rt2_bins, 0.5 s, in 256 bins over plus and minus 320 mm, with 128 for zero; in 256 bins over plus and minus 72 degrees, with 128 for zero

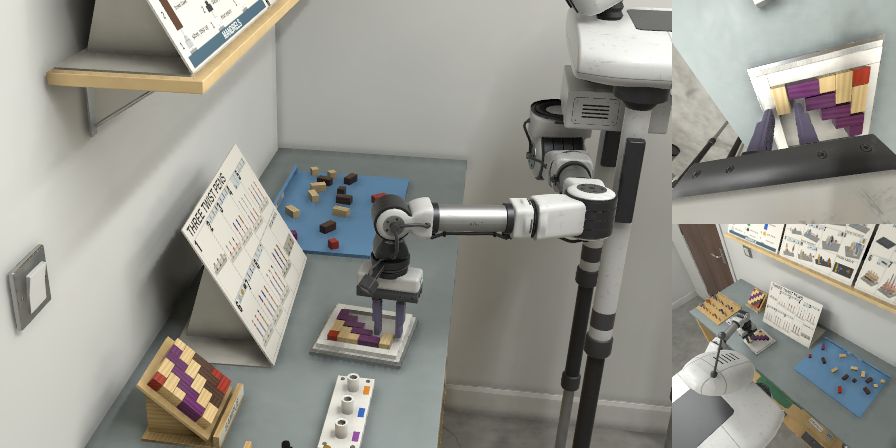R 540 481 904, -1 0 -100, 100 -10 -1, 28. Base. Camera 394 1886 1780, 16 -89 -43, -98 -18 1

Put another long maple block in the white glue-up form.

0 137 98 133 127 128 103 186 128 128 128
